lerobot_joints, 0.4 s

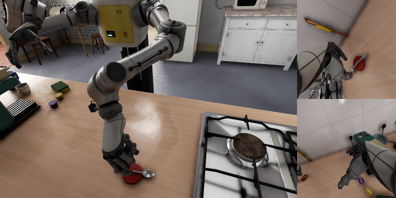R joints 64 52 -32 115 -129 83 -71, 646 -77 269, 32 67 -67, 87 -48 -6, 104, tips 9 -10 133, 25 112 135, 7 113 135, -11 113 131. L joints 75 47 -63 52 -138 71 -153, 833 394 63, -8 48 -87, -98 -18 0, 30, tips 13 -19 134, 17 -83 135, 7 -47 80, -11 -44 71. Torso joints 720. Camera 1039 549 488, -72 -30 -62, -33 94 -7
{"right_j1.pos": 64.5, "right_j2.pos": 52.3, "right_j3.pos": -31.6, "right_j4.pos": 115.0, "right_j5.pos": -129.2, "right_j6.pos": 82.9, "right_j7.pos": -70.6, "right_grip.pos": 100, "right_thumb_x.pos": 8.8, "right_thumb_y.pos": -9.9, "right_thumb_z.pos": 133.1, "right_index_x.pos": 24.9, "right_index_y.pos": 112.2, "right_index_z.pos": 134.9, "right_middle_x.pos": 6.5, "right_middle_y.pos": 112.7, "right_middle_z.pos": 135.3, "right_ring_x.pos": -11.4, "right_ring_y.pos": 113.1, "right_ring_z.pos": 131.4, "left_j1.pos": 74.5, "left_j2.pos": 47.0, "left_j3.pos": -63.3, "left_j4.pos": 52.5, "left_j5.pos": -138.1, "left_j6.pos": 70.7, "left_j7.pos": -153.2, "left_grip.pos": 29, "left_thumb_x.pos": 13.3, "left_thumb_y.pos": -18.7, "left_thumb_z.pos": 134.2, "left_index_x.pos": 16.6, "left_index_y.pos": -82.8, "left_index_z.pos": 135.5, "left_middle_x.pos": 7.1, "left_middle_y.pos": -46.8, "left_middle_z.pos": 79.8, "left_ring_x.pos": -10.6, "left_ring_y.pos": -43.5, "left_ring_z.pos": 71.3, "t1.pos": 719.9}

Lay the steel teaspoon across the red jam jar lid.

{"right_j1.pos": 64.4, "right_j2.pos": 52.3, "right_j3.pos": -31.6, "right_j4.pos": 114.9, "right_j5.pos": -129.2, "right_j6.pos": 82.8, "right_j7.pos": -70.6, "right_grip.pos": 100, "right_thumb_x.pos": 8.8, "right_thumb_y.pos": -9.9, "right_thumb_z.pos": 133.1, "right_index_x.pos": 24.9, "right_index_y.pos": 112.2, "right_index_z.pos": 134.9, "right_middle_x.pos": 6.5, "right_middle_y.pos": 112.7, "right_middle_z.pos": 135.4, "right_ring_x.pos": -11.4, "right_ring_y.pos": 113.0, "right_ring_z.pos": 131.4, "left_j1.pos": 76.0, "left_j2.pos": 54.5, "left_j3.pos": -63.9, "left_j4.pos": 67.7, "left_j5.pos": -135.4, "left_j6.pos": 79.2, "left_j7.pos": -148.7, "left_grip.pos": 29, "left_thumb_x.pos": 13.8, "left_thumb_y.pos": -19.0, "left_thumb_z.pos": 134.3, "left_index_x.pos": 16.7, "left_index_y.pos": -82.8, "left_index_z.pos": 135.5, "left_middle_x.pos": 7.1, "left_middle_y.pos": -47.1, "left_middle_z.pos": 79.6, "left_ring_x.pos": -10.6, "left_ring_y.pos": -43.5, "left_ring_z.pos": 70.7, "t1.pos": 720.0}
